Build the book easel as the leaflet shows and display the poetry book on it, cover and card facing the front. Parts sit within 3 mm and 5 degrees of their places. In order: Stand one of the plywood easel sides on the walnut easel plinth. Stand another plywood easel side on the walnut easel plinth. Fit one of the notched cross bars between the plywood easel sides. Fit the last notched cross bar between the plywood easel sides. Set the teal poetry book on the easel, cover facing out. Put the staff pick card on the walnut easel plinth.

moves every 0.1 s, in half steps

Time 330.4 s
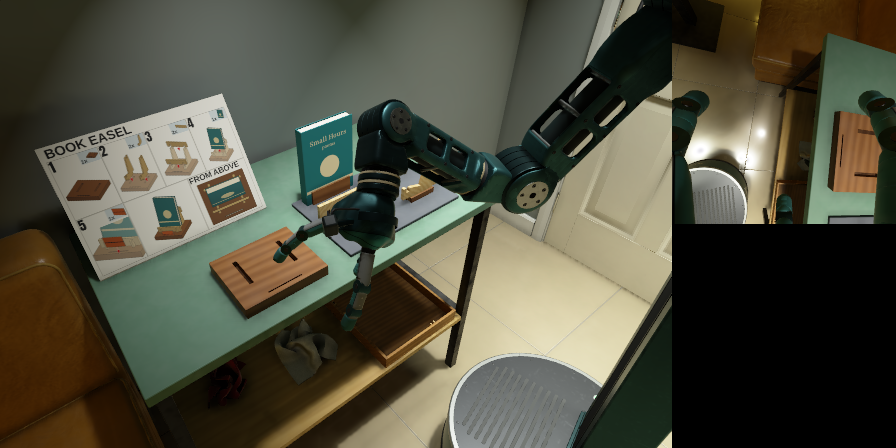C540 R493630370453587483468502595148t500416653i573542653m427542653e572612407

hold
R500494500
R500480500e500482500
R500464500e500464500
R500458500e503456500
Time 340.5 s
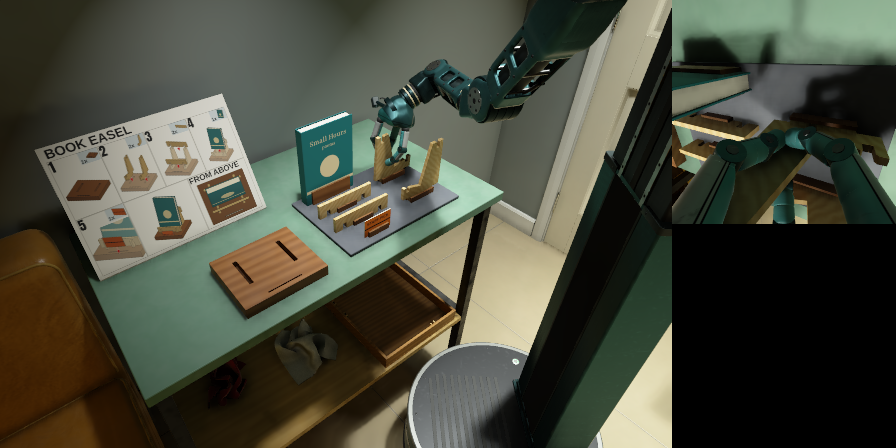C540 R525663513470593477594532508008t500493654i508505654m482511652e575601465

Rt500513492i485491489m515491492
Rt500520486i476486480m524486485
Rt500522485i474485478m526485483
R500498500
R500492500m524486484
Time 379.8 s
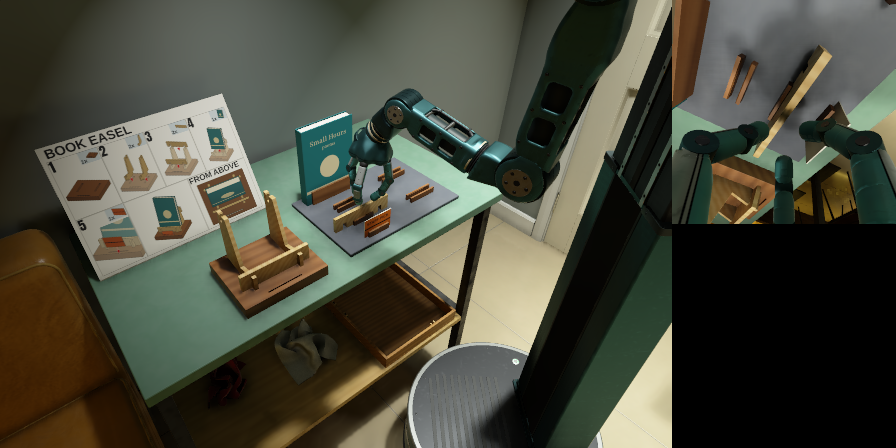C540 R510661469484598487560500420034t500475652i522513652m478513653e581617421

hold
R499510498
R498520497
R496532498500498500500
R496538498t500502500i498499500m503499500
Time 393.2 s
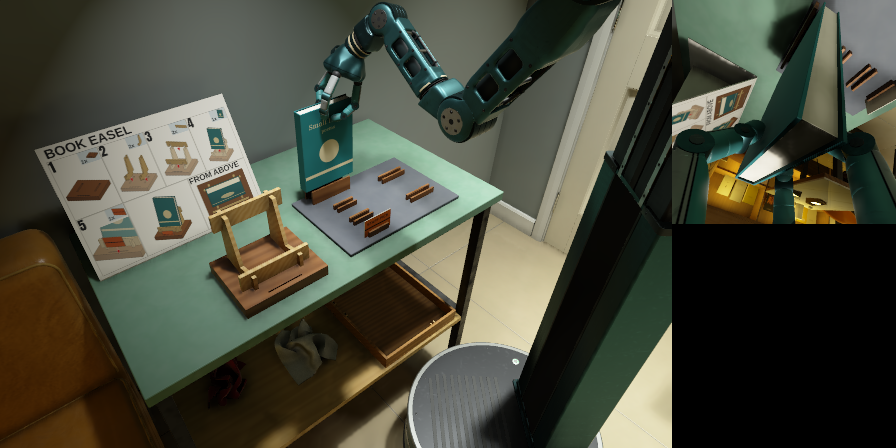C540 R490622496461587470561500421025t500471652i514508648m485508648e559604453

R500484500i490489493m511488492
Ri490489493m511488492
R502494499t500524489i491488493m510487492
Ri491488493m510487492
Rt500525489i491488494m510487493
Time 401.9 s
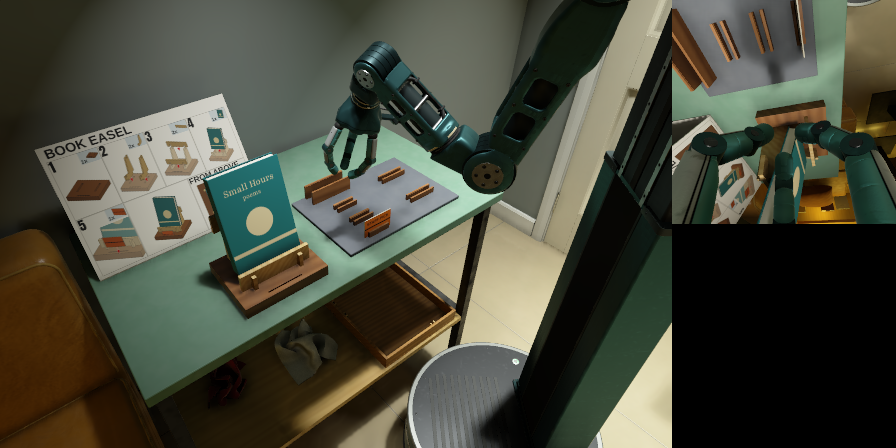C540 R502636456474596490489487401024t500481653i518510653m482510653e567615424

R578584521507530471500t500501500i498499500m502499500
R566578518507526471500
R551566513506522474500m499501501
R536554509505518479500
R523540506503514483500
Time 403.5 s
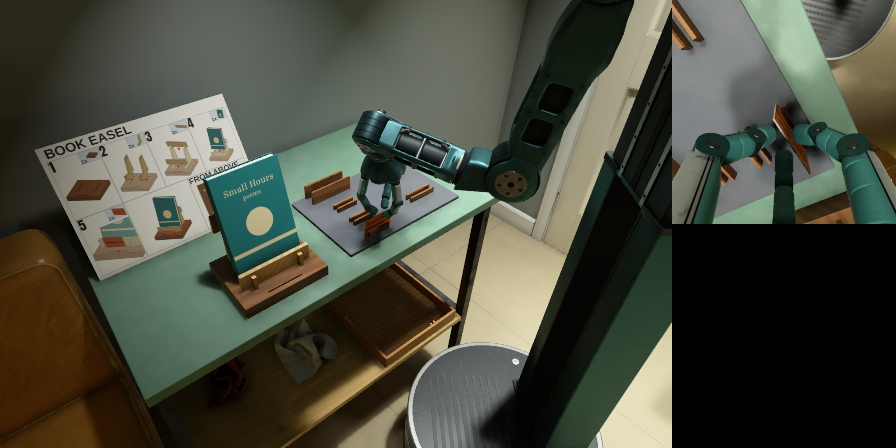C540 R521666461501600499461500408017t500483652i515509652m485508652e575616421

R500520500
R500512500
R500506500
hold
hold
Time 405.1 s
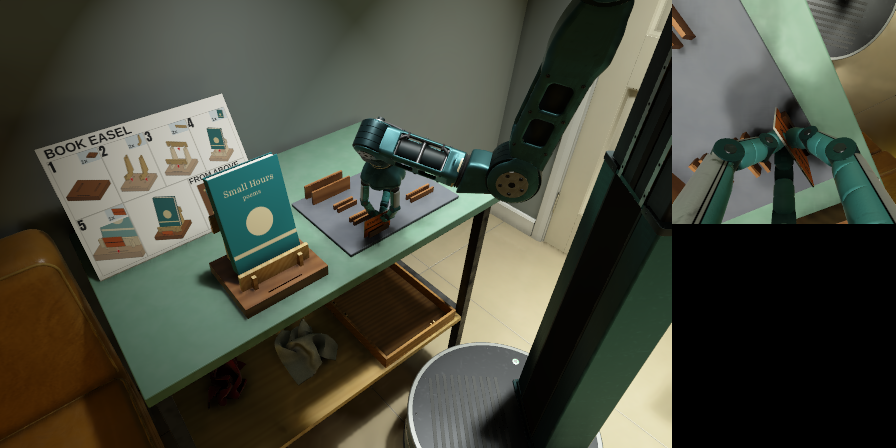C540 R520670461500600499461500408000t500494652i509505653m494504652e575616421

Rt500522485
R500498500t500521486
R500490500i472484478
R500482500
R498476501
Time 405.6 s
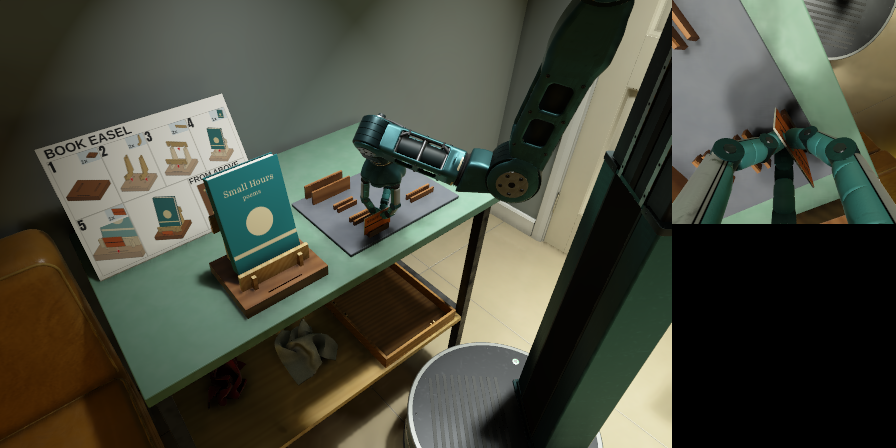C540 R521667461500600500461500408000t500494652i508505652m494503651e575616421

R498474501
R500478500
R500486500
hold
hold
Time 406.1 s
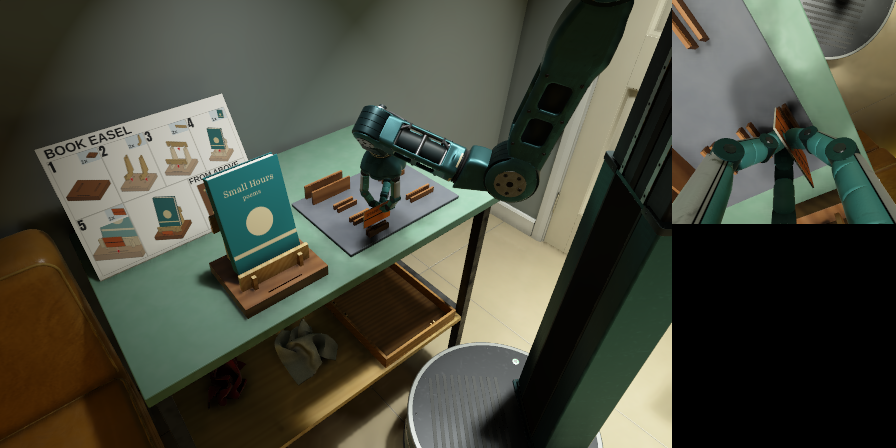C540 R520663461500600500461500408000t500494652i508505652m494503651e574616421

hold
R488492486501500502500
R474484469501498504500
R457480449501496509500
R442480433501494512500
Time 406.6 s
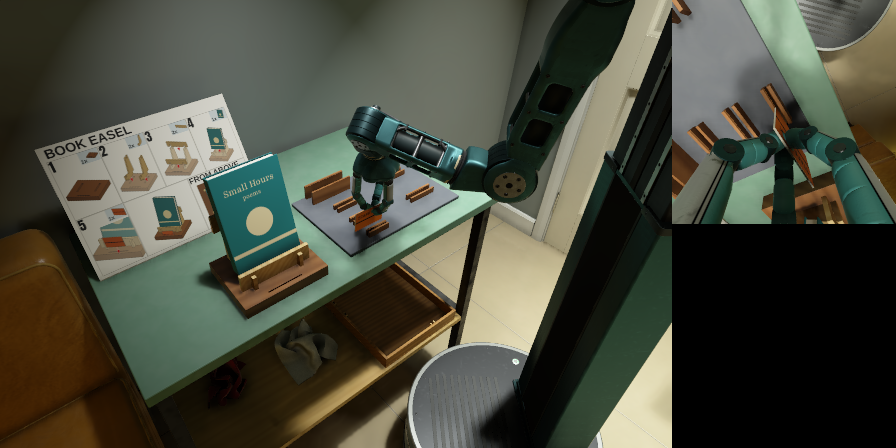C540 R514660453496600501463499407000t500494652i508505652m494503651e572616420

R427484417500494514500
R419488408500494514500
R412494405499494513500
R409500408498496511500
R407504411497500507500
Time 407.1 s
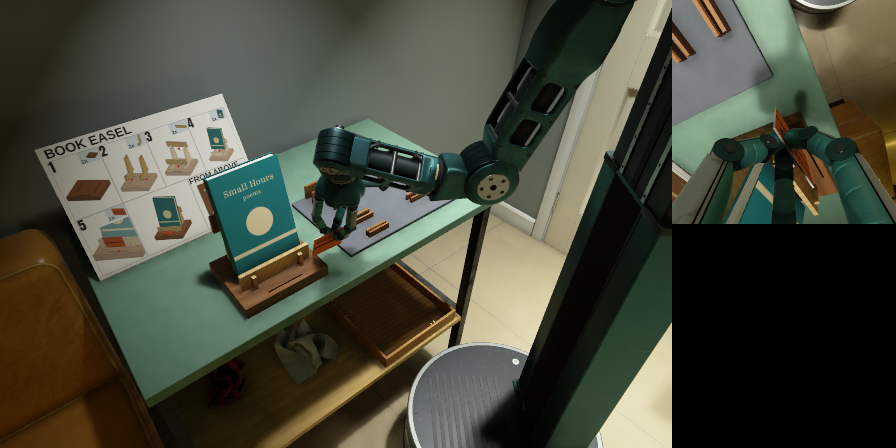C540 R491658429485599501468496405000t500494652i508505652m494503651e561613416

R406504417
R413504431499504498500
R429508450500508497500
R449512469502508496500
R470514485502504496500
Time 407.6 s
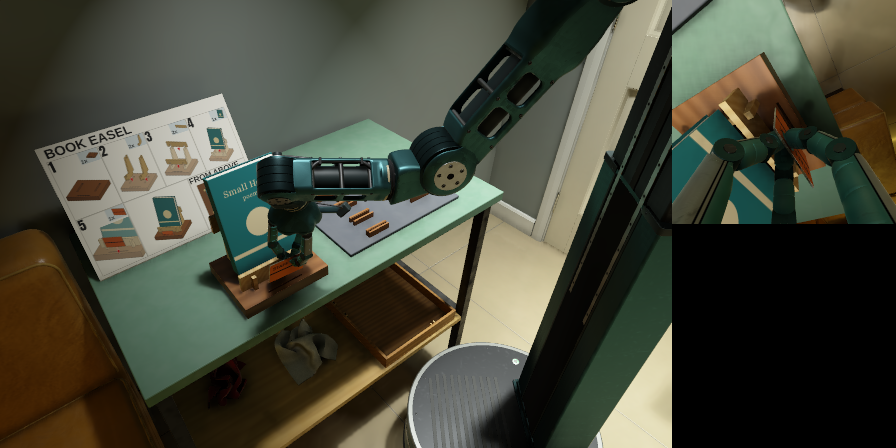C540 R472661415488599503463498407000t500494652i508505652m494503651e539602408

R488516496502502499500
R497518500
R500512500
R500504500
hold
hold
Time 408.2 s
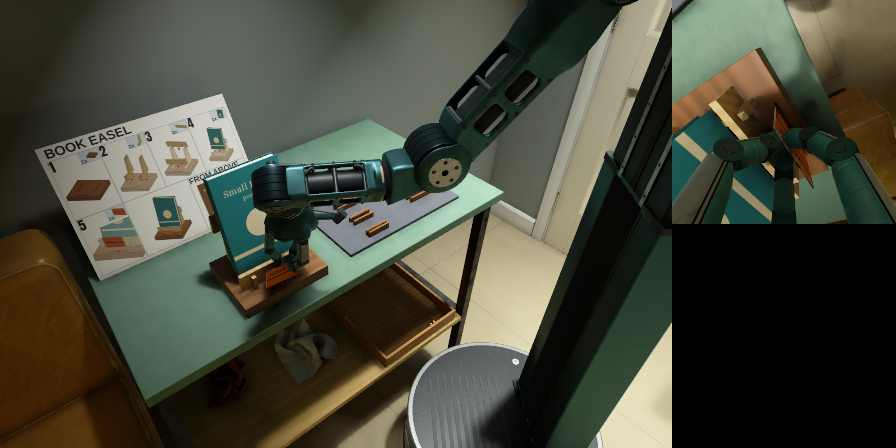C540 R471663415488599503462498407000t500494652i508505652m494503651e536600408

R500502503
R500506503499498498500
R498508501t500520487i471485477
R500508500500500500500
R500506500
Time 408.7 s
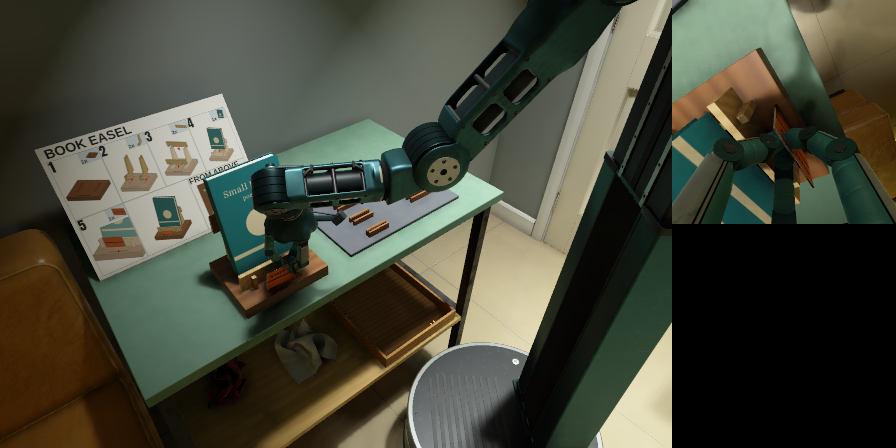C540 R471665415488599503463498407000t500494652i508505652m494503651e536600408

R502504499
R502504496
R504504495
R505502494
R505502494t500521486i472484478
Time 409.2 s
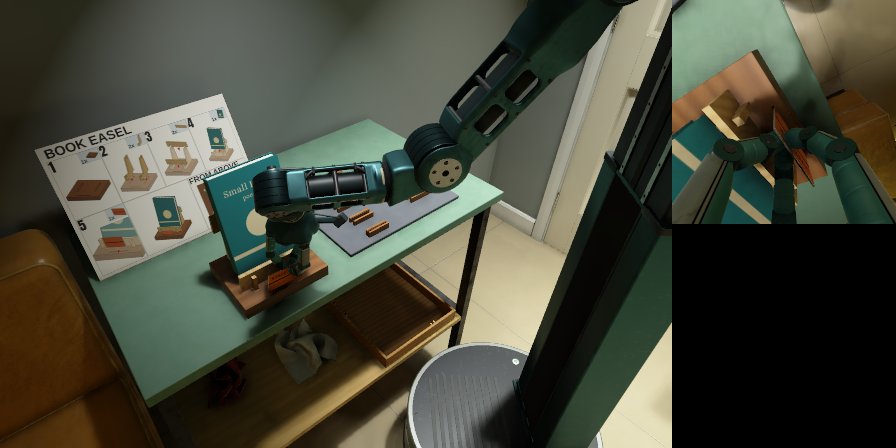C540 R472665414488599503463498407000t500494652i508505652m494503651e536600407

R505502494
hold
R500504503495500496500
R494504509490498492500
R494504509
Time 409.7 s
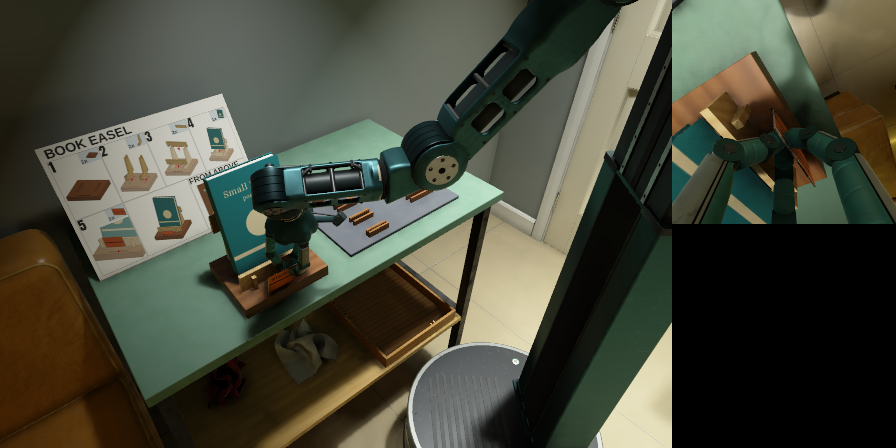C540 R471666415491600499463496407000t500494652i508505653m494503651e535600408

hold
hold
hold
R502498506493502493500
R501498512488502486500
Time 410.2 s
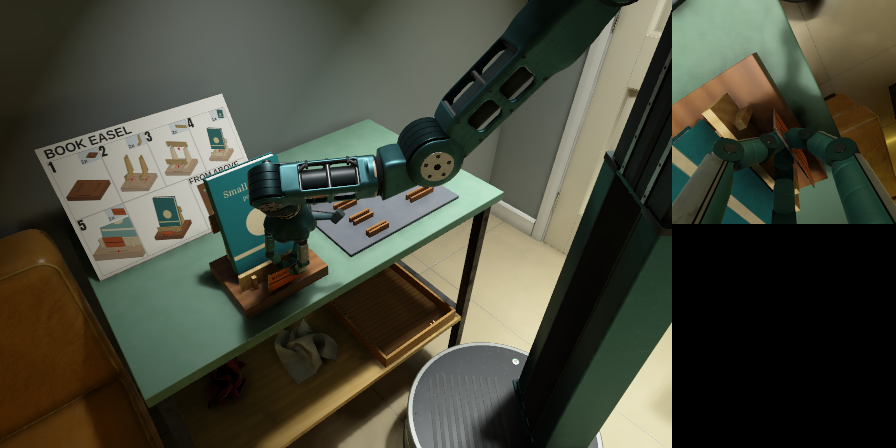C540 R471666416494600495462494408000t500494652i508505653m494503651e534598409

R495502511490502482500
R493508505496500483500
R494508499502500486500
R496508498506500491500
R498508497
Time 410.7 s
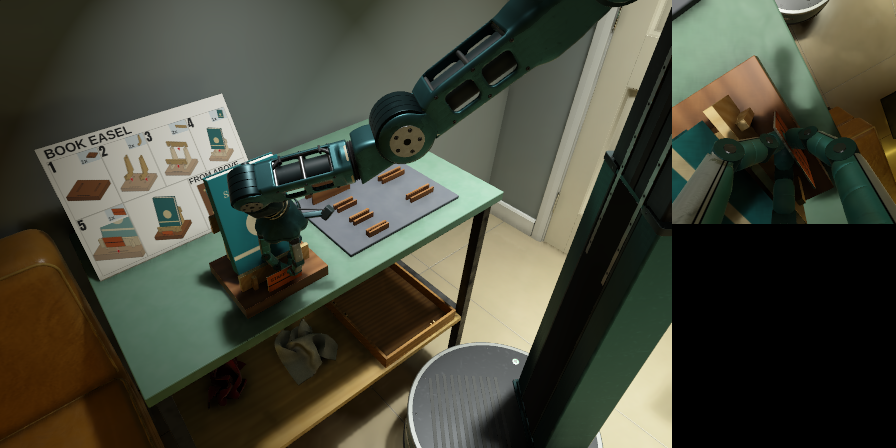C540 R470668416506600495461497408000t500494652i508505653m494503651e522587410

R500508497
R500506500
R500506500
hold
hold
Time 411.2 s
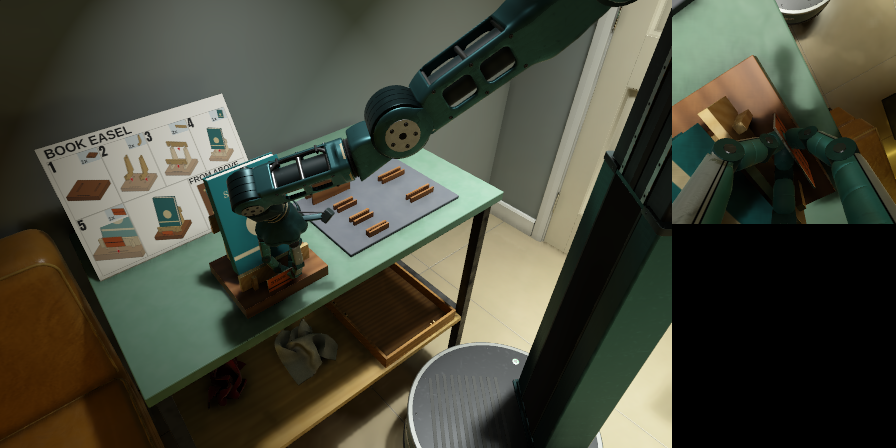C540 R470669416506600495461497408000t500494652i508505653m494503651e520585409

R500498500t500516490i478487484m519489485
R500496500t500506497i492495496m507496496
R500494500t500499500i501500500m499500500
R500494500t500499500
R501494502t500498499i501501499m499501499
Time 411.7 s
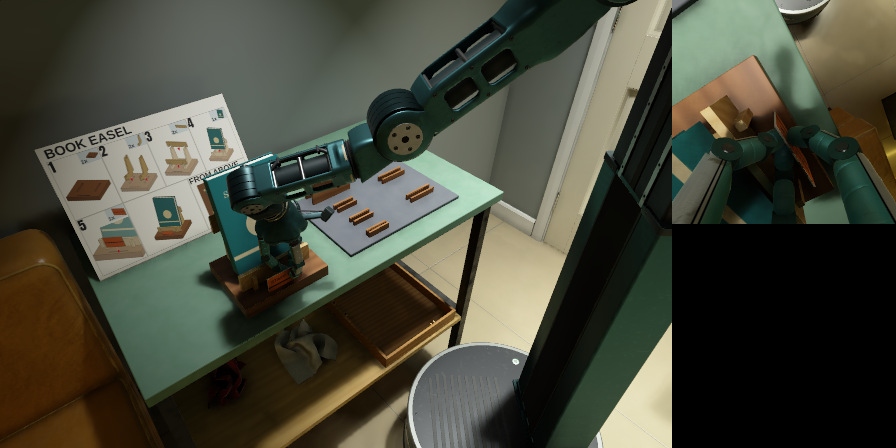C540 R470668416506600495461497408003t500492652i511506653m492504652e521586409

R501494502t500498499i501501499m498501499
R500486500t500494500i504502499m495503500
R497474500t500494501i504503500
R499464498502498506500t500495501i503502500m496502501
R503460493502496513500t500497500m497502501
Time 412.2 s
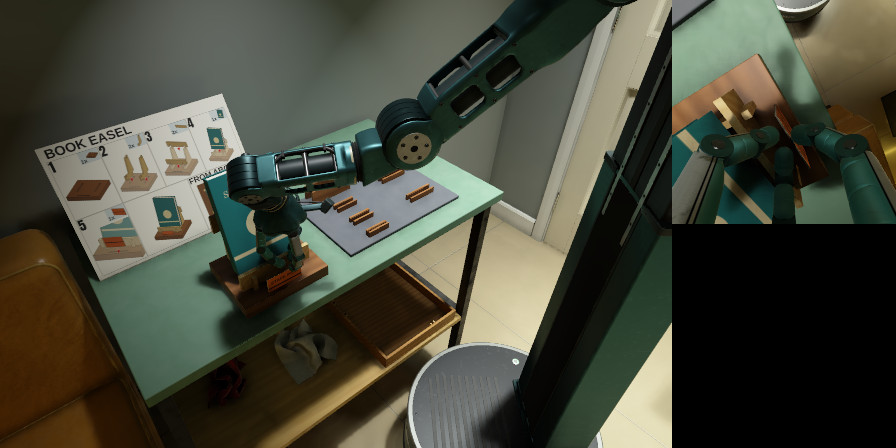C540 R470662416503600496462497407014t500485653i515509653m488507652e525590409

R504464485503490525500t500492500i505503500m493504501
R504468475504486537500t500487500i509505500m489507501
R506466464504480548500t500483500i514508500m485509500
R506462452504472555500t500482500i516509500m484509500
R506456445503466554500t500482500i517510500m483510500
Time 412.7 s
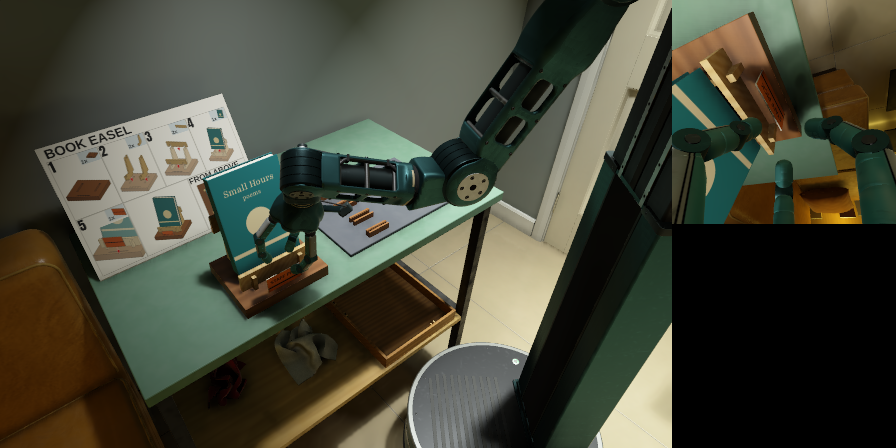C540 R470652407465594496483489402052t500465653i530517653m471517653e547607407

R503454442504464548500t500484500i515509500m485509500
R498456445505464538500t500490500
R496464452507468527500i505503500
R496474463504478517500
R497484475502486510500
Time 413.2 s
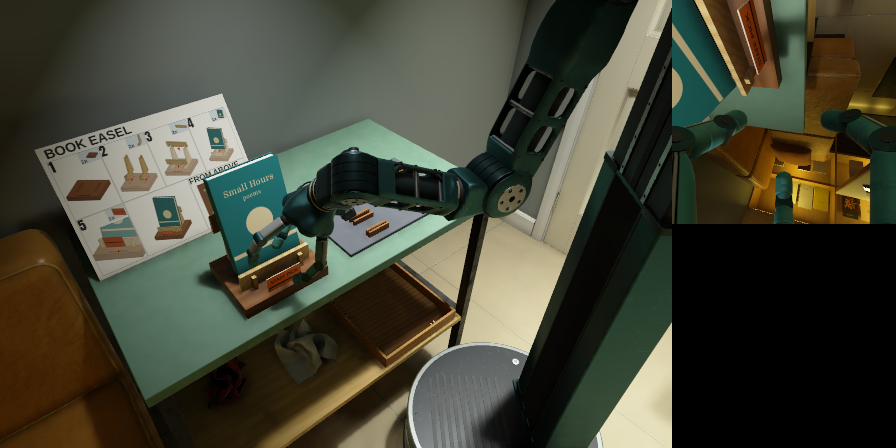C540 R469642395444582488511493401079t500452653i541524653m458524653e562613407

R498492487501492504500
R499496496
R500498500500500500500
hold
hold
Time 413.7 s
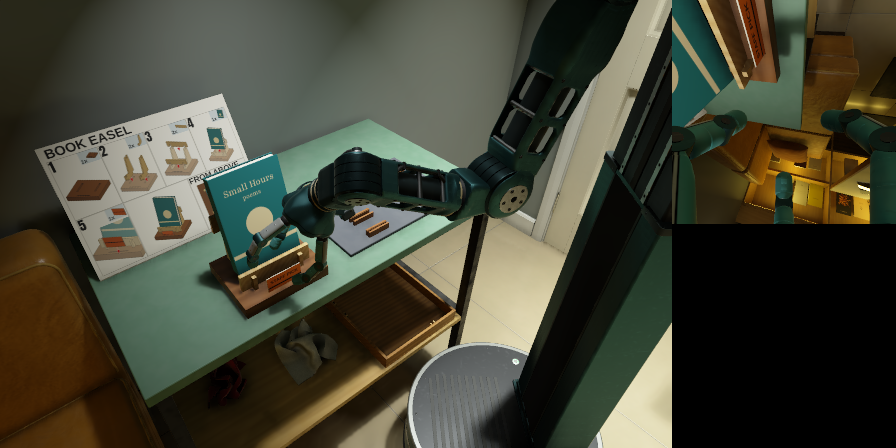C540 R469641394443581487514494401080t500452653i541524653m458524653e563613407

hold
hold
hold
hold
hold
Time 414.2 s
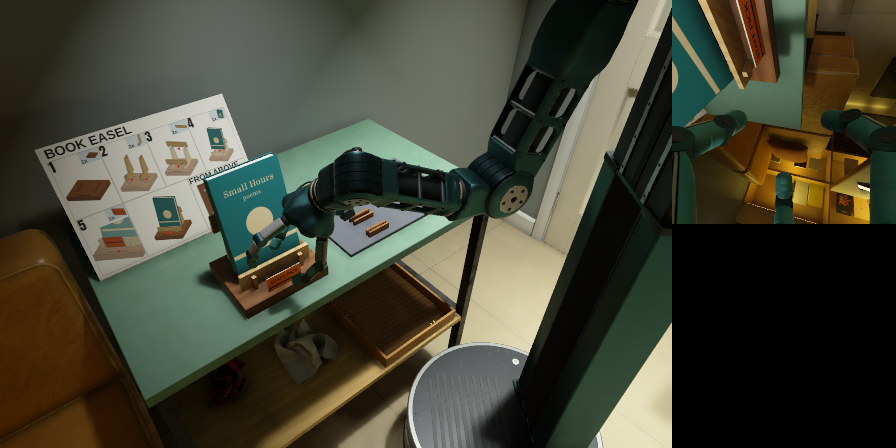C540 R469641394443581487514494401080t500452653i541524653m458524653e563613407

done
